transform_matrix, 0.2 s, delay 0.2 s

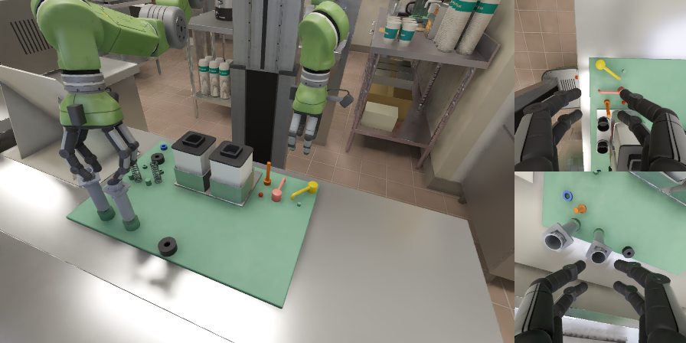R 660 -136 1019, 23 7 -97, -29 96 0, 40, tips 18 -28 147, 18 28 147, -18 28 147, -18 -28 146. L 391 221 993, 0 0 -100, 99 -13 0, 55, tips 18 36 147, 18 -35 146, -18 -36 146, -18 35 146. Base. Camera 965 235 1353, -75 -17 -64, -25 97 4
right matrix: -0.930 -0.285 0.230 0.660 -0.276 0.958 0.070 -0.136 -0.241 0.002 -0.971 1.019; gripper: 0.040; thumb: 0.018 -0.028 0.147; index: 0.018 0.028 0.147; middle: -0.018 0.028 0.147; ring: -0.018 -0.028 0.146
left matrix: 0.125 0.992 -0.001 0.391 0.992 -0.125 0.003 0.221 0.002 -0.001 -1.000 0.993; gripper: 0.055; thumb: 0.018 0.036 0.147; index: 0.018 -0.035 0.146; middle: -0.018 -0.036 0.146; ring: -0.018 0.035 0.146
base: 0.000 0.000 0.000

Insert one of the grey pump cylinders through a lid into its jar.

right matrix: -0.925 -0.289 0.246 0.664 -0.279 0.957 0.075 -0.137 -0.257 0.001 -0.966 1.016; ring: -0.018 -0.028 0.147
left matrix: 0.125 0.992 -0.001 0.391 0.992 -0.125 0.003 0.221 0.003 -0.001 -1.000 0.993
